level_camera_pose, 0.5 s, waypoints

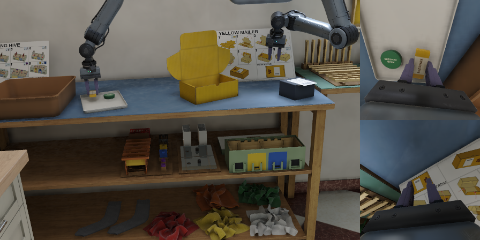R 480 394 1970, 2 95 31, -94 -9 33, 34. L -457 486 1787, -1 100 0, -98 -1 -22, 32. Base. Camera 1392, -2 34 94, 100 5 0
R620598742502595531406491533034 L386621697499600500402499478032 B500500500

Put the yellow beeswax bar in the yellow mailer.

R620598743 L409612688494600495400494498029
